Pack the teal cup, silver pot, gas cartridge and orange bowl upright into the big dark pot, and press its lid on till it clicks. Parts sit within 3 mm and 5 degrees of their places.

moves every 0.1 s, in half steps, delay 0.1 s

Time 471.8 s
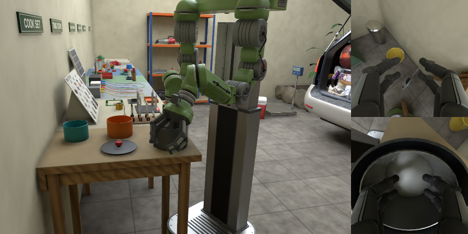C517 R500612550500600500434500425046t518473646i518534646m482538646r482466646e518569623 L494580438458574448414485548040t518528646i518472646m482472646r482528646e567558527

R492402506t500511500i500488500m500488500r500512500 L501492502489520487500
R479410511t500505500i500488500m500488500r500512500 L501492502490516489500
R446442526t500504500i500489500m500488500r500511500 L501494502492512492500
R416476539i500495500m500488500r500505500e505462505 L501496502496508493500e500502500
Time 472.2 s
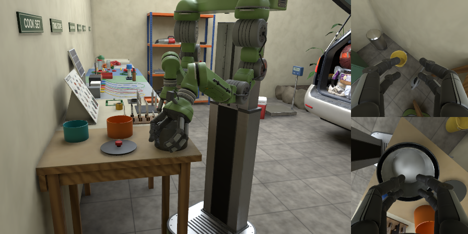C517 R496592551500600499434499425020t518484646i518520647m482524647r482480647e517558621 L494579438458574448421497561040t518528646i518472646m482472646r482528646e567557527

R402496546i500495500m500495500r500504500
R400504548m500495500 L500498502500502500500
R400510548t500504499i500494498m500495498r500507498
R402512546t500511496i500485494m500485494r500516494
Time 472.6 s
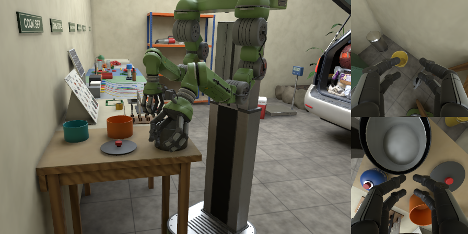C517 R475591561501600499434500425013t518486646i518514647m482516647r482485647e518553621 L494579438458574448423500563040t518528646i518472646m482472646r482528646e566557527

R402516546t500499500i500500501m500499500r500500501
R400518546t500496501i500504502r500496502
R403518544t500494502r500492503
R405516543
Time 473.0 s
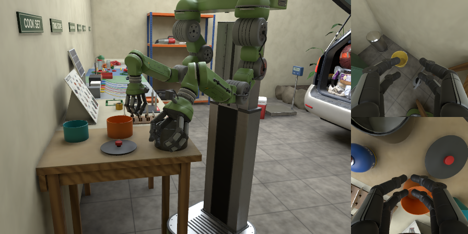C517 R454595570501600499434500425009t518487646i518512646m482512646r482489646e513553616 L494578438457574448423500563040t518528646i518472646m482472646r482528646e566557527

R416514539
R430512532
R449508525
R467506517
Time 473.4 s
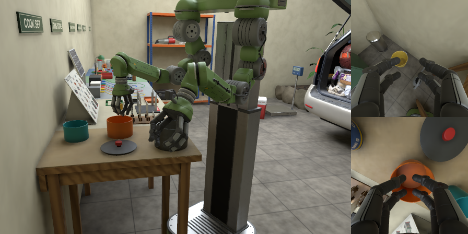C517 R437598578501600500434500425012t518486646i518514647m482514646r482486647e504554613 L494578438458574448423500563040t518528646i518472646m482472646r482528646e566557527

R485502509
R497500503
hold
hold
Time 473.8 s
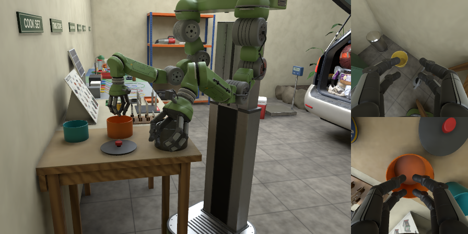C517 R433598579500600500434500425012t518486646i518514647m482514646r482486647e501554612 L494578438458574448423500563040t518528646i518472646m482472646r482528646e567557527

R500522500
R498548500
R500566498
R502574500
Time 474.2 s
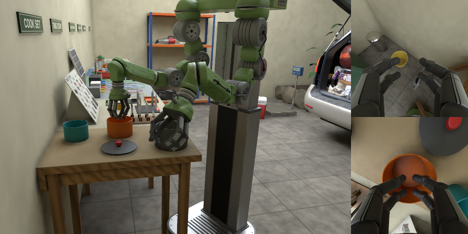C517 R433605579500600500434500425012t518486646i518514647m482514646r482486647e501557612 L494578438458574448423500563040t518528646i518472646m482472646r482528646e566557527

R502568500
R502556500
R502540500
R501528502
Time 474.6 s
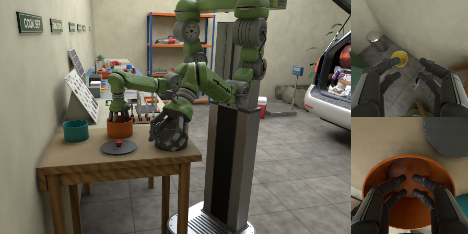C517 R433619579500600500434500425012t518486646i518514647m482514646r482486647e502564612 L494578438458574448423500563040t518528646i518472646m482472646r482528646e567557527

R501514502
hold
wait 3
Rt500491500i500505499m500505500r500495499
hold
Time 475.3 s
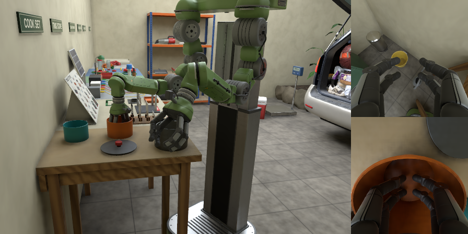C517 R433622579500600500434500425012t518486646i518514647m482514646r482486647e503565613 L494578438458574448422500563040t518528646i518472646m482472646r482528646e567557527

Ri500505500m500506500r500495500
Ri500507500m500506500r500493500
Ri500507500m500507500r500493500
Ri500507500m500507500r500493500
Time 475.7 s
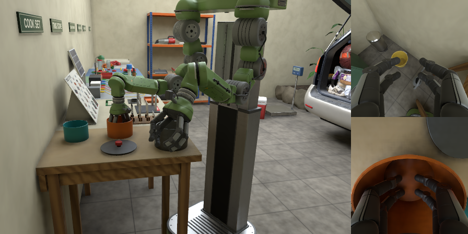C517 R433622579500600500434500425026t518477646i518519646m482520646r482481646e503565613 L494578438458574448422500563040t518528646i518472646m482472646r482528646e566557527

Ri500508500m500507500
Ri500508501m500508501r500494501
Rt500499501i500509501r500491501
Rt500498501i500510501m500508500
Rt500497501m500507500r500491501
Rt500497501
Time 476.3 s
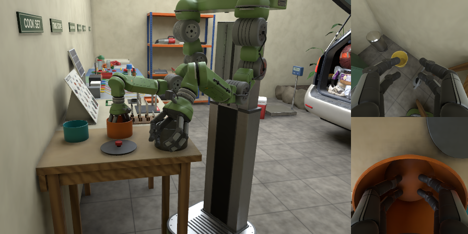C517 R433622579500600500434500425034t518477647i518528647m482525647r482477647e502565613 L494578438458574448422500563040t518528646i518472646m482472646r482528646e567557527

R502498500t500497500r500492501
R502484500
R502464500
R507440498
R516422496
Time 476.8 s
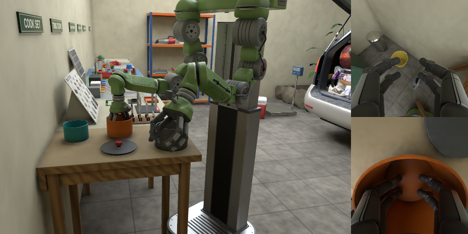C517 R433619579500600500434500425034t518477647i518528647m482525647r482476648e502564613 L494578438458574448422500563040t518528646i518472646m482472646r482528646e567557527

R532412487
R548414479
R566426473
R578442468
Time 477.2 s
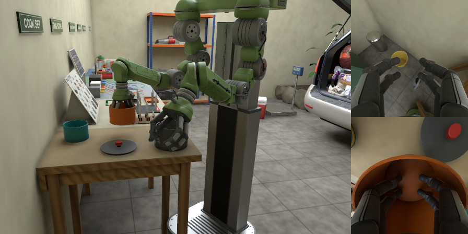C517 R439601576499600500434499425034t518478647i518528647m482525647r482476648e505558613 L494578438458574448422500563040t518528646i518472646m482472646r482528646e567557527

R587458464
R594472461
R597486458
R597494458
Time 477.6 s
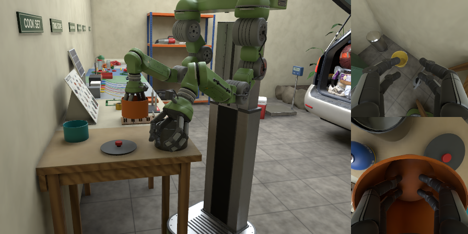C517 R457591568499600500434499425034t518478647i518528647m482525647r482476648e513554616 L494578438458574448422500563040t518528646i518472646m482472646r482528646e566557527

R598498460e518498519
R598498460e513498515
R596500460e506500510
R591500463e501500504
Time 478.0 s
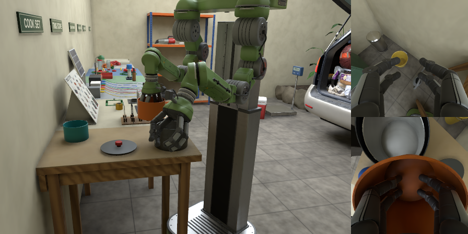C517 R478590559499600500434499425034t518478647i518528647m482525647r482476648e517554620 L494578438458574448422500563040t518528646i518472646m482472646r482528646e566557527

R580498468e499500498
R566500473e497502495
R550500479
R534498486
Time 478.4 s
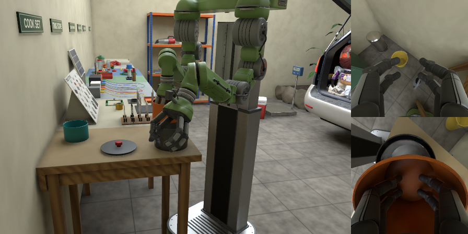C517 R495591552499600500434500425034t518478647i518528647m482525647r482476648e517554621 L494579438458574448422500563040t518528646i518472646m482472646r482528646e566557527

R518498494
hold
R501500502
hold
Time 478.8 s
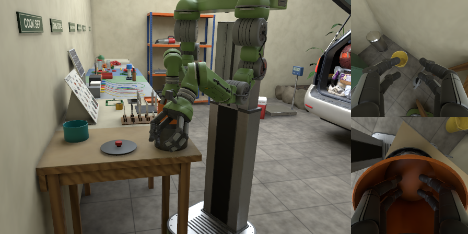C517 R500591550500600500434500425034t518478647i518528647m482525647r482476648e517555620 L494578438458574448422500563040t518528646i518472646m482472646r482528646e566557527

R501502502
R501516502e501502504
R501532504e502508509
R503554505
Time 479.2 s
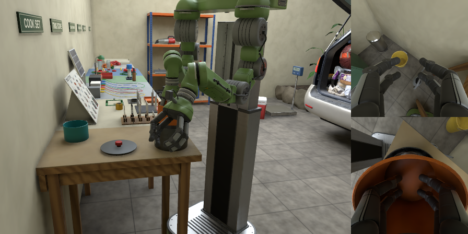C517 R500593550500600500434500425034t518478647i518528647m482525647r482476648e517555620 L494578438458574448422500563040t518528646i518472646m482472646r482528646e566557527

R503572503
R502576500
R500574502
R500564502
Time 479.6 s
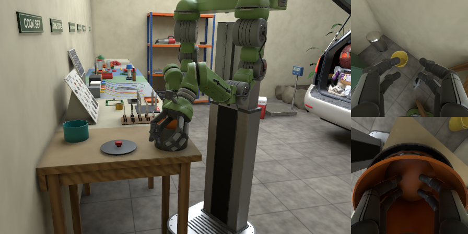C517 R500609550500600500434500425034t518478647i518528647m482525647r482476648e518563622 L494578438458574448422500563040t518528646i518472646m482472646r482528646e566558527

R501552502
R501536502
R501524502
R501510502
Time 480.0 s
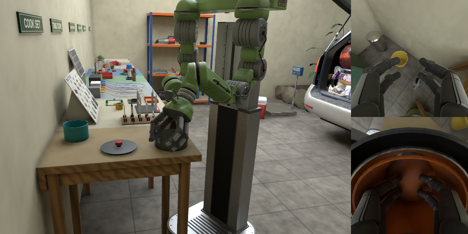C517 R500619550500600500434500425034t518478647i518528647m482525647r482476648e518569624 L494578438458574448422500563040t518528646i518472646m482472646r482528646e566558527

R501502502
R501500502500500500500t500499500i500505499r500496499
Rt500499499
Rt500504500i500496500m500497500r500505499
R500498502t500505500i500495500m500495500r500505500
R500492502
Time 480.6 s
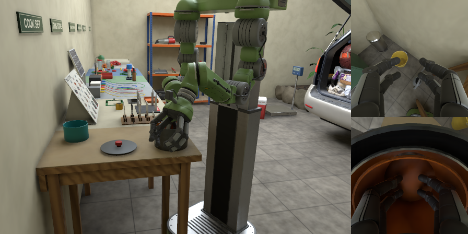C517 R500620550500600500434500425031t518479646i518526646m482525647r482478646e518569624 L494578438458574448422500563040t518528646i518472646m482472646r482528646e566558527

R500476502t500505500i500495500m500495500r500505500
R500456502499500504500t500505500i500495500m500495500r500505500
R495430497496500507500t500505500i500495500m500495500r500505500
R489412493495500511500t500505500i500495500m500495500r500505500
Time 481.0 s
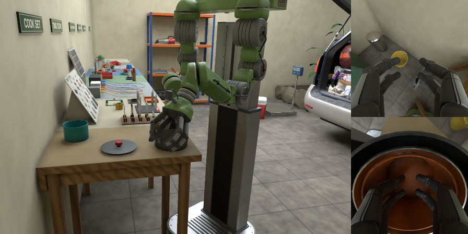C517 R499615550499600500434499425020t518485647i518521647m482519647r482484647e518568624 L494578438458574448422500563040t518528646i518472646m482472646r482528646e566558527

R476406488495500513500t500505500i500495500m500495500r500505500
R462410480495500513500t500505500i500495500m500495500r500505500
R445418472494500515500t500505500i500495500m500495500r500505500
R435428470494500515500t500505500i500495500m500495500r500505500
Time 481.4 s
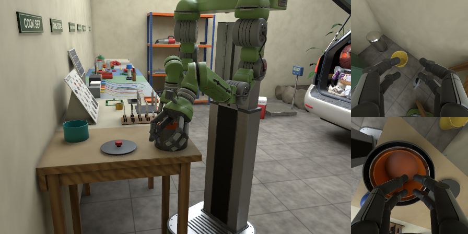C517 R494596547490599495434490425008t518491647i518515647m482514647r482489647e517560620 L494578438457574448422500563040t518528646i518472646m482472646r482528646e566558527

R425440471494500515500i500495500m500495500r500505500e486470457
R416450471494500515500i500495500m500495500r500504500e483476459 Le501496502
R411460476494500515500i500495500m500495500
R406470481494500515500i500494500
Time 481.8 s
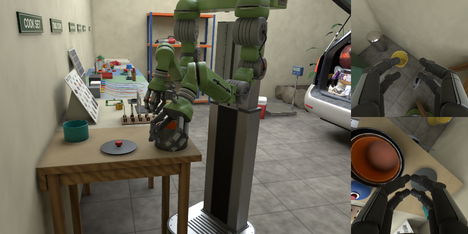C517 R477582540480598491436480426000t518496647i518510647m482509647r482494647e514554611 L494578438458574448423500563040t518528646i518472646m482472646r482528646e567557527

R402478488494500515500t500505498i500493497m500493497r500508497
R400484496494500517500
R398490504492500517500t500503499i500496498m500496498r500505498
R400496513492500517500t500503499i500496498m500495498r500505498
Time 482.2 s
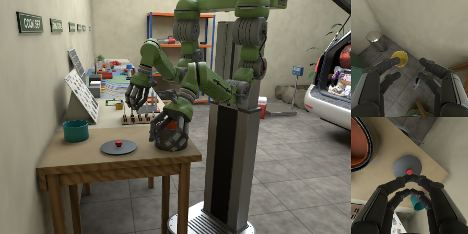C517 R456577537470594488439471427000t518496647i518508647m482507647r482495647e508554604 L494578438458574448423500563040t518528646i518472646m482472646r482528646e567557527

R400498523494500517500
R402500532494500515500t500503498e476512504
R406500541492500515500i500496498m500496498e483510512
R410500550492500517500m500495498
